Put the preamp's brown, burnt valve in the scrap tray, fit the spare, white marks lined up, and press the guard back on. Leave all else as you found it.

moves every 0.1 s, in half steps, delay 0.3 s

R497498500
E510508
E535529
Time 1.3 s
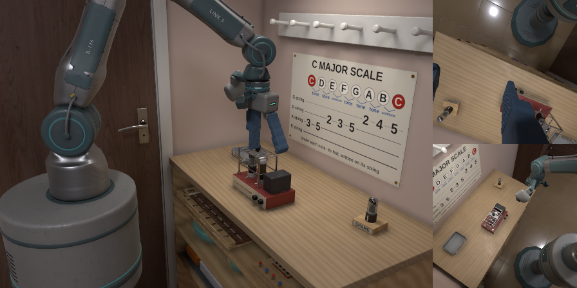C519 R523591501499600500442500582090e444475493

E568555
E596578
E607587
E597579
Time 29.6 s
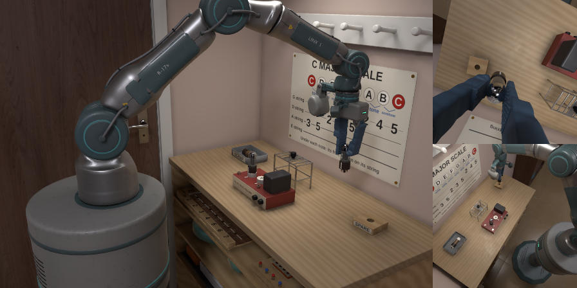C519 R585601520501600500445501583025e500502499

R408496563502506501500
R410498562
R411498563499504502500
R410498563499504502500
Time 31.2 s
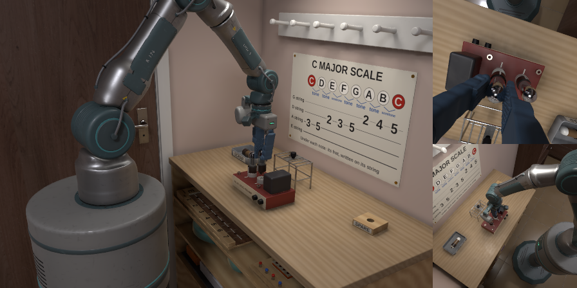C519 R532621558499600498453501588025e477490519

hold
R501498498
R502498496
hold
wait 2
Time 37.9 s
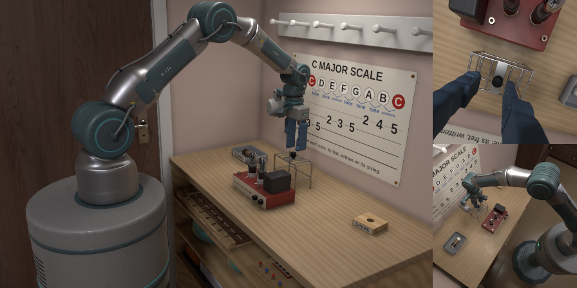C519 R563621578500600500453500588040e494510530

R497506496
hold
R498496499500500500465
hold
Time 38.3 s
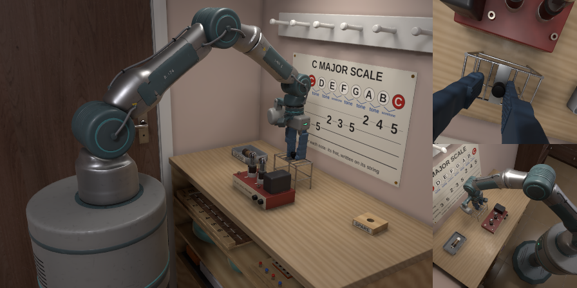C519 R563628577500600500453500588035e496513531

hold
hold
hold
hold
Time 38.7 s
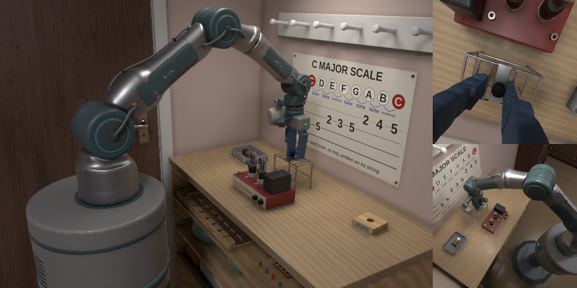C519 R563627577500600500453500588020e496513531

hold
hold
hold
R499478497
R499454497
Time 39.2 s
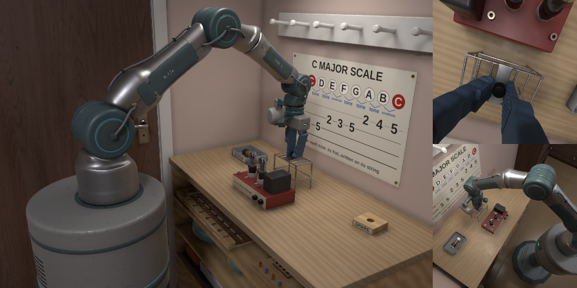C519 R563627577500600500453500588018e496513531

R498420499
R496398498
R496384498
R495384497
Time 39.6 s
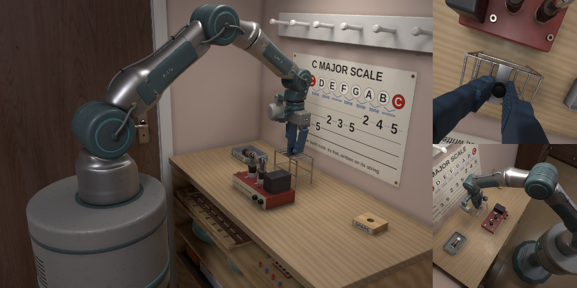C519 R564622577500600500453500588018e495511530

R478392491
R456406481
R427436468
R404468458502500501500
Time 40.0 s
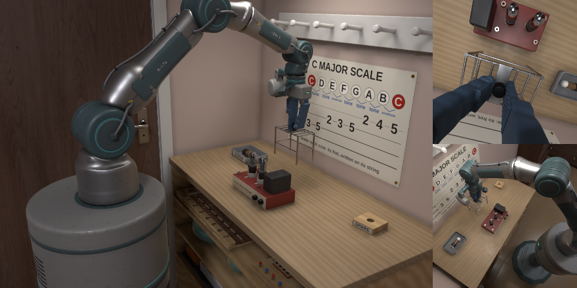C519 R562596576500600500453500588018e487500525

R395490455501500503500
R398504457
R416536467
R439568474
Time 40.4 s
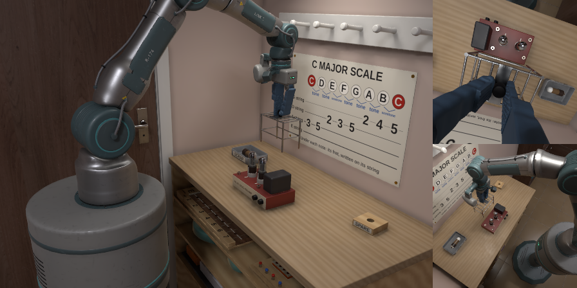C519 R547588570500600501453499588018e477489518

R469586486
R489586494
R496568498502500501500
R496544498
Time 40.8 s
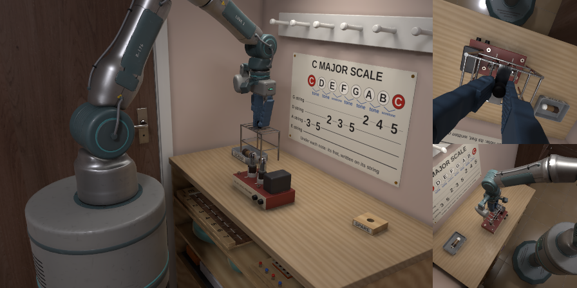C519 R531600563499600500453499588018e468483514

R497518496
R498504499
hold
R498496499
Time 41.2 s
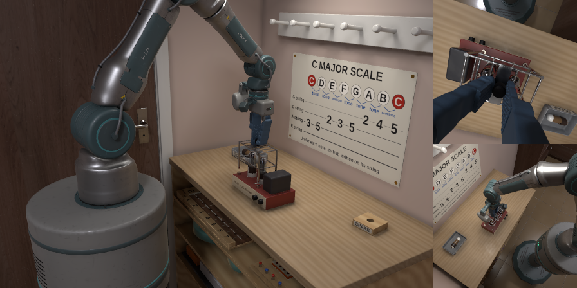C519 R530611563499600501453498588018e472486517

hold
R499498497500498500500
R498502499
R500504500
R498506499
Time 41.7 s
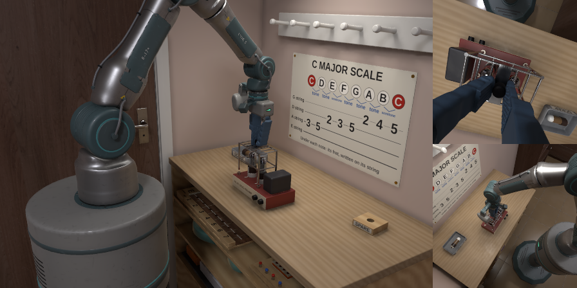C519 R530611563499600501453498588018e472486518

R499508497
R498510499
R498510499
R498508499
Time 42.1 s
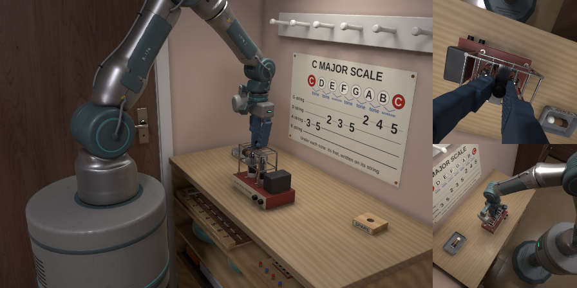C519 R530613563499600501452498588018e473487518

R499508497
R499508497
R498512499
R498518499
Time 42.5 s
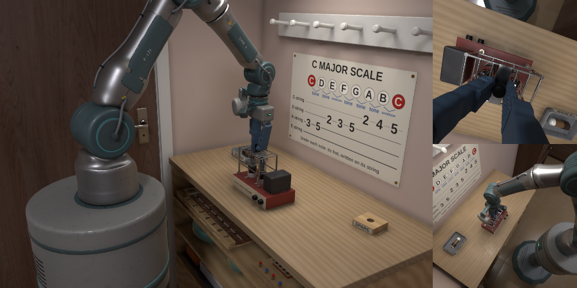C519 R530615564499600501452499588018e474488519

R498522499
R499528497
R497532496
R498534499
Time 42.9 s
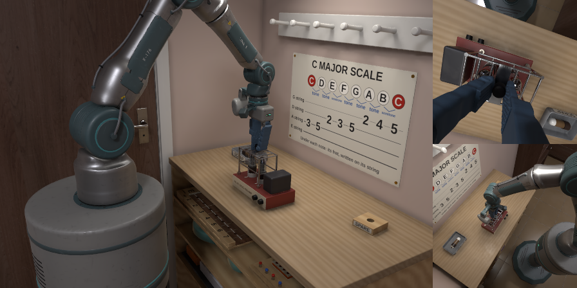C519 R531615564499600501452499588018e475488519

R498540499
R500498500500500500500
hold
hold
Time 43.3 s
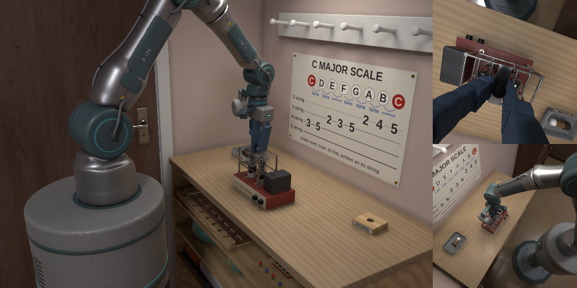C519 R530616563500600501452499588018e475489520

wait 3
R498496499500498500500
R498494499
hold
hold
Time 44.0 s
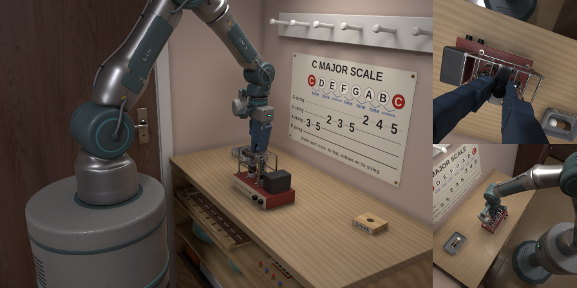C519 R530616563499600501452499588018e474488519

R498496499500498500511
hold
hold
hold
R499498497500500500500
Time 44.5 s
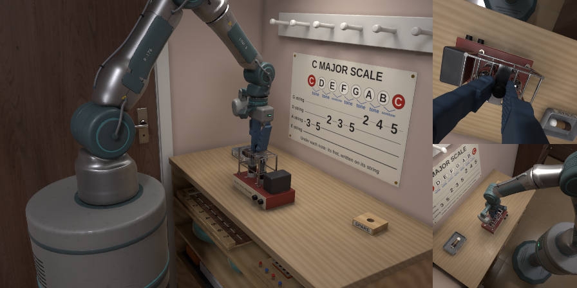C519 R530616563499600501452499588018e474488519

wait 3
R497498501
R496492503
R495478502
R495460497500500500512
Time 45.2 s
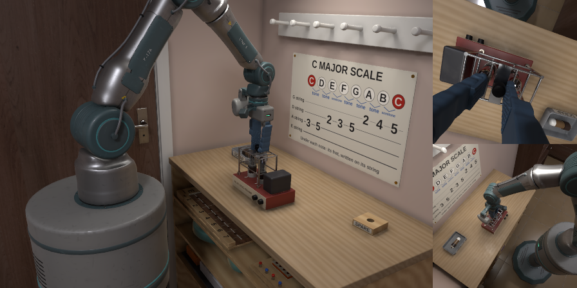C519 R530615564499600501452499588029e474488519

R490438493
R482422488500500500540
R463422480500500500540
R449434472500500500532
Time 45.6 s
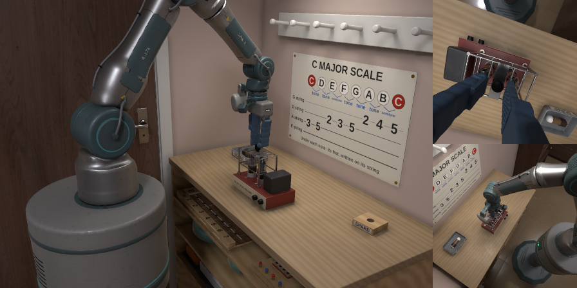C519 R530610564499600501452499588030e472486518

R454452475
R469470481
R485486490
hold
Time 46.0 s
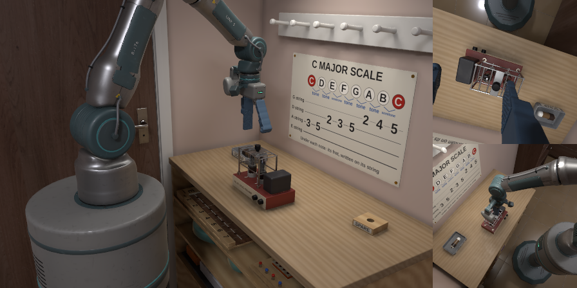C519 R522595560500600501452499588090e462479510

hold
hold
hold
hold
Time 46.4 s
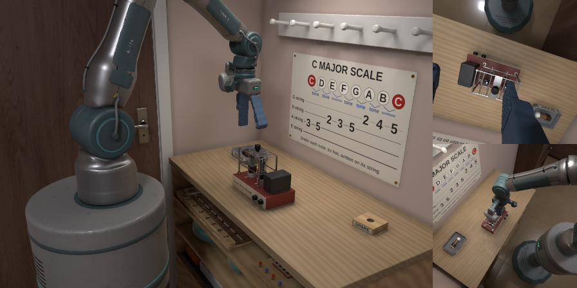C519 R519593558499600501452499588090e458476507

hold
hold
hold
hold
